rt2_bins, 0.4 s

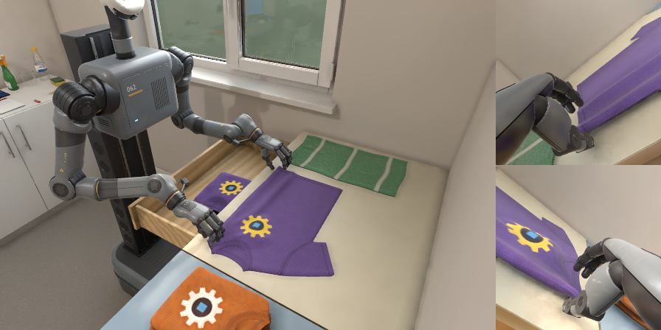R 513 -182 166, 43 0 -90, 90 0 43, 49, tips 17 14 124, 27 79 124, 6 79 125, -15 76 121. L 512 253 165, 43 0 -90, -90 0 -43, 48, tips 17 -14 124, 26 -79 124, 6 -78 124, -15 -76 121. Base. Camera 997 -703 911, -45 69 -57, 84 54 -2

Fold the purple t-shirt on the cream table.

0 125 128 143 128 132 128 130 128 128 129 128 128 128 128 128 128 128 128 128 124 128 143 129 134 128 129 128 127 128 128 128 128 128 128 128 128 128 128 128 128 128
